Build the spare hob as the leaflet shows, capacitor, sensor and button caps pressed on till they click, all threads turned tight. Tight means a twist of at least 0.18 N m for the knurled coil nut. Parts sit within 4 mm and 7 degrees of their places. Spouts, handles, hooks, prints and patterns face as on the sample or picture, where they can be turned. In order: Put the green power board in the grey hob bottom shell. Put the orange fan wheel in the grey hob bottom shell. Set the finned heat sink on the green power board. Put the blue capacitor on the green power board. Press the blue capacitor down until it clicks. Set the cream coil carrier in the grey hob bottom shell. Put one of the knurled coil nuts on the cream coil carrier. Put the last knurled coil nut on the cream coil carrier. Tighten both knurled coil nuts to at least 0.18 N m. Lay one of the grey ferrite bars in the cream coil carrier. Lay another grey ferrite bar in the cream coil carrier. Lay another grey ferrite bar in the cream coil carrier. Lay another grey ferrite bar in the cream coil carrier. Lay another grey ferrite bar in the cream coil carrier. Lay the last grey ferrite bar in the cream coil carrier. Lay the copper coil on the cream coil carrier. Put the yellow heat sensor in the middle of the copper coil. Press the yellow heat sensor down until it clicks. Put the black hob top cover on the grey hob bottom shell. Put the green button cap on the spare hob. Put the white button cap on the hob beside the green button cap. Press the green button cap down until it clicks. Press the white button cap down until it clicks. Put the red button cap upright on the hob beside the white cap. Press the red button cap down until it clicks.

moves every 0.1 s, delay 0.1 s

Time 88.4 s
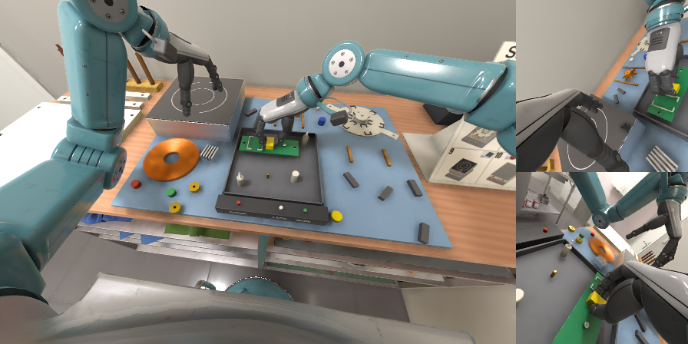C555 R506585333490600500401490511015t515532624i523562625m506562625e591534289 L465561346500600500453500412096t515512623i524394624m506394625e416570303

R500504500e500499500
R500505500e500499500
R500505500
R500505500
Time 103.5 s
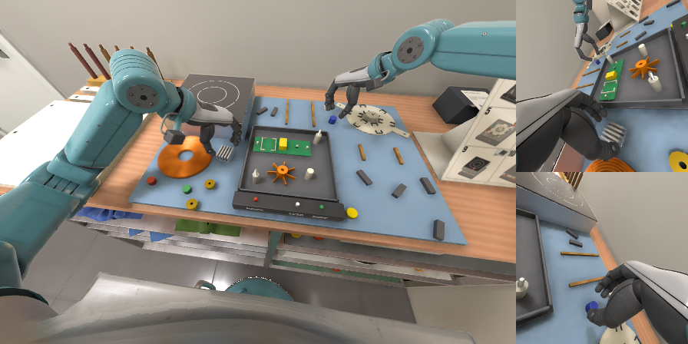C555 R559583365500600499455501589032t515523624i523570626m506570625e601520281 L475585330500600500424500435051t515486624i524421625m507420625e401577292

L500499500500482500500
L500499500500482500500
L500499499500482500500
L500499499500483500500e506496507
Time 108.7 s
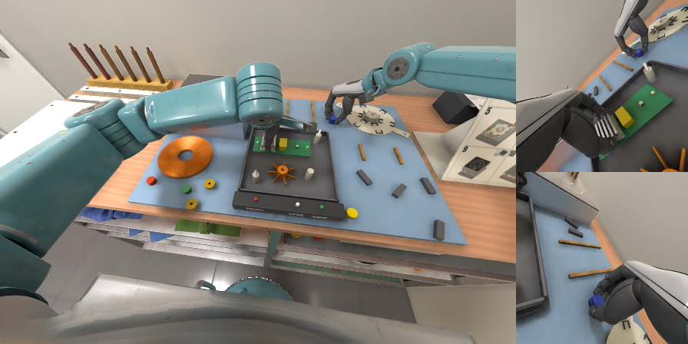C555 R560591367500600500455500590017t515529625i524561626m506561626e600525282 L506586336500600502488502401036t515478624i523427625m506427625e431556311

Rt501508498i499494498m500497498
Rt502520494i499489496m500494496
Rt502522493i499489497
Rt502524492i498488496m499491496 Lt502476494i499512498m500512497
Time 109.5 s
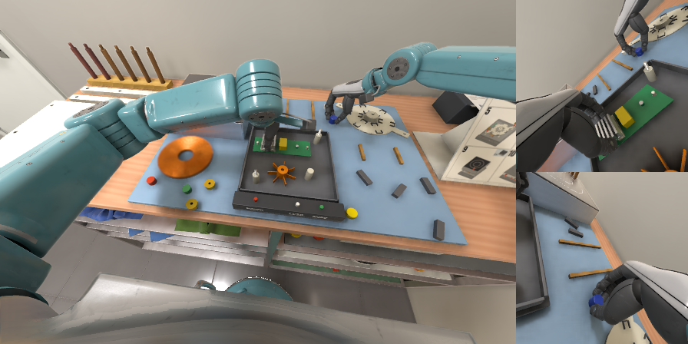C555 R560591367500600500455500590013t514531624i525559626m506559625e600525282 L506587337500600500488500401038t515480624i524427625m507426626e431556311

Lt500501500i500498500m500498500
Lt500506500i500495500m500495500
L501497500t500505500i500495500
Rt505522493i496487495 L500494500t500503500i500497500m500498500
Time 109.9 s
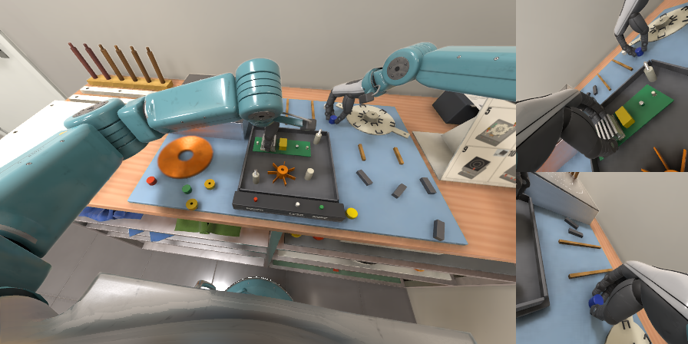C555 R560591367500600500455500590013t514531624i525559626m506559625e600525282 L506586336500600500488500401043t515482624i524424625m507423626e431556311

L500491500i500501500
L499490500t501496500i500503500m500503500
L497492497500497500500t501494500i500505500m500505500e500491502
L493495493500493500500i500505500m500506500e498489502
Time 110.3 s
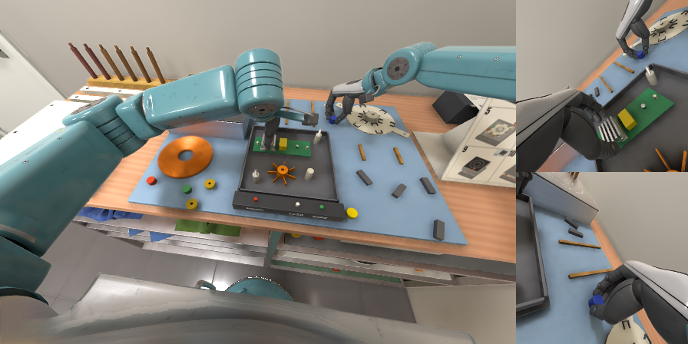C555 R560591367500600500455500590013t514531624i524559626m506559625e600525282 L506583336500600500488500401048t515485624i524422625m507422626e431554312

L487495487500488501500t500496500i500505500e496486502
L482493482500484501500t500496499i500502500m500502499e496480503
R500497500 L479493479500482500500t501487497i500506499m500506498e494476503
R500493499 L478494479499481500500t500498500i500501500m500502500e495474502
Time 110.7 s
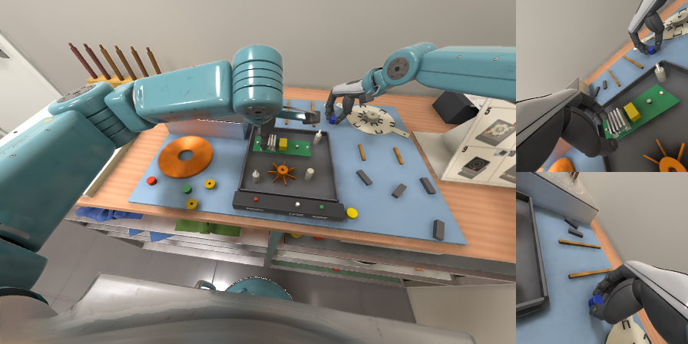C555 R560591367500600500455500590013t515531624i524559626m506559625e600525283 L500580331500600500504500400036t515479624i524427625m507427625e430548313

R498489498 L478495478499480500500t500490498i500506499m500506499e495467501
R495485495500501500500 L478496477499480500500t499506502i500498501m500497501e497461499
R489476490500503500500 L477497478500480501500e499461497
R482469483500504500500 L477498478500480501500m500496501e500466496
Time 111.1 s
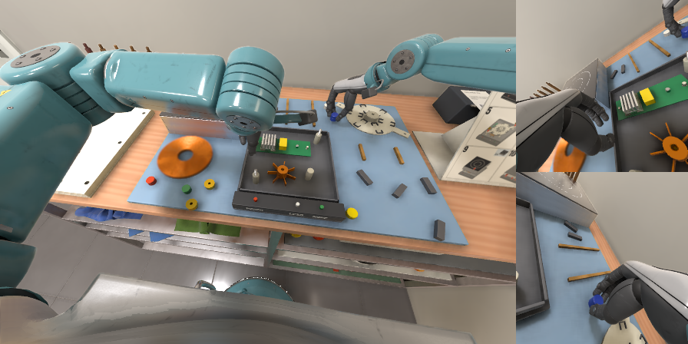C555 R559587366500600500456500590013t515531624i524560626m506559625e601522281 L491578322501600500532500405024t516471623i524432625m507432624e428535313

R475470476500505500500 L477498478499480500500e500472495
R470477471500505500500t504524491i498485494 L477500478499480500500e500476495
R466486468500505500500t504527490i497483493m500490495e497478491 L478501478499481500500e500477494
R465494466499505500500t505529488i497482492m500489494 L478503478499481500500e499478494
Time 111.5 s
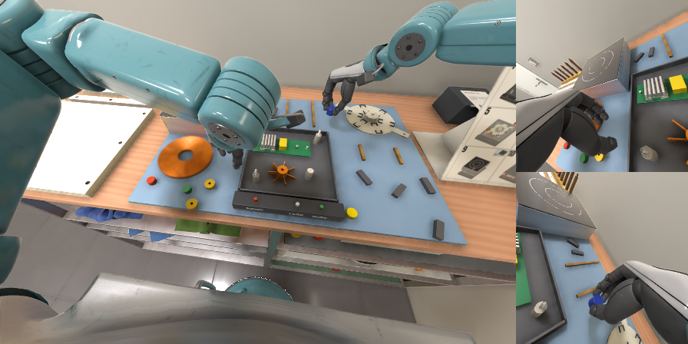C555 R549575357500600500462500593013t515531624i524559626m506559625e600510277 L481578313500600500558500418034t515478625i524428626m507428625e427522311

R465500465499505500500t505531487i496482492m500488494 L478504478500480501500e500477494
R465506466500505500500 L479505478500481501500e504470490
R472511473500504501500 L483505481499484500500e512444476
R480516480499503501500 L486506484499487500500e525422458
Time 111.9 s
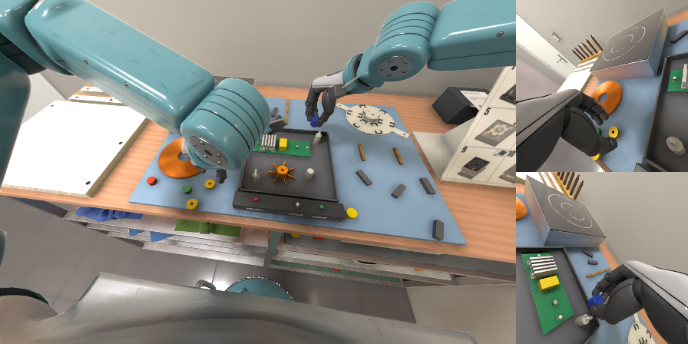C555 R534575342501600501469500595012t514531624i526558626m507559625e596502276 L472580303500600501578501438034t515478625i524428626m507428625e427512308

R484516485499503501500 L487505487499487500500e535422447
R487516487500503500500 L485506485499485500500e542438444
R490514491500502500500 L482508484500484500500e544456447
R495509495t507530487i495482492 L485508486500486500500e535475460
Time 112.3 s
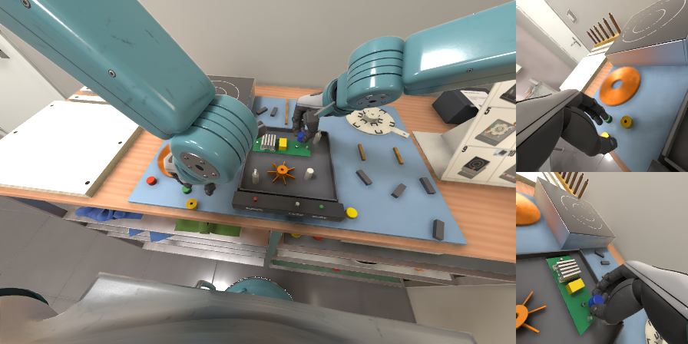C555 R527581335500600500473500596012t514532624i526558626m507559625e591502279 L465583297500600499589500455034t515478625i524428626m507428625e441482288

L490505490500489500500e522488475
L495503495500494500500e511495489
Le504498497
hold
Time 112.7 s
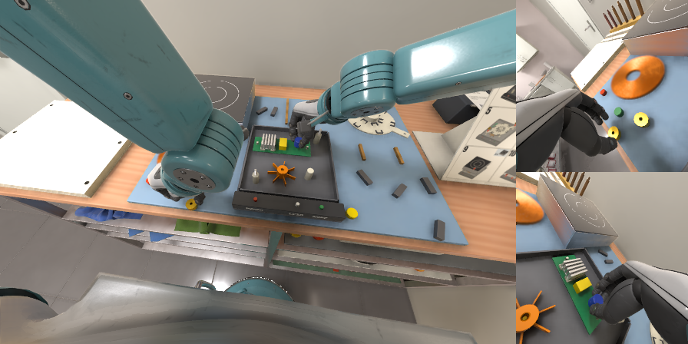C555 R525583334500600500474500596012t515532624i526558626m507559625e591503280 L460585292500600500595500470034t515478625i524428626m507428625e452474276

L500500500
hold
R500501501
R500502501
R500502501
